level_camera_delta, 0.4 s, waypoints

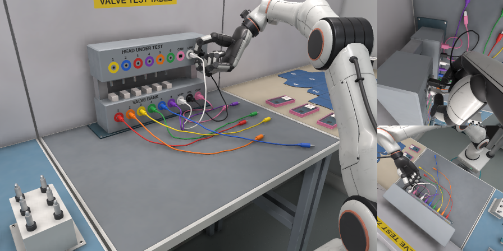R 19 249 998, -99 6 -14, 7 100 -6, 3, tips 25 49 155, 25 85 157, 9 61 101, -14 57 89, -31 56 80. Base. Camera 1312, 1 45 89, 100 -1 0

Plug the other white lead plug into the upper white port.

R510503488500500500497t499504500i500494500m500501504r500500504l501499505 B500500500
